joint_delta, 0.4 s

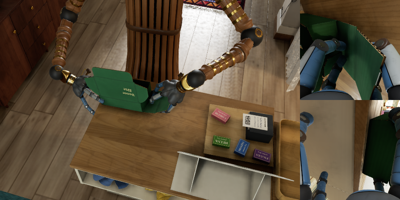R joints 90 34 -103 93 101 -71 -43, 554 -157 820, 10 92 -39, 73 19 65, 195, tips 0 -110 179, 115 -5 176, -2 113 177, -110 0 179. L joints 67 57 -99 106 88 -70 -17, 585 144 899, -5 -62 -78, -62 63 -46, 32, tips 0 27 179, 26 0 179, 0 -25 180, -40 0 179. Torso joints 402. Base. Camera 1537 283 2119, -61 -11 -78, -19 98 1

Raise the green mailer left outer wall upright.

R487537481546443532569494t500500501i446538505m536449505r499500500 L424562475554360465674468t500479486i474501482m499528480r533500485 B500500500
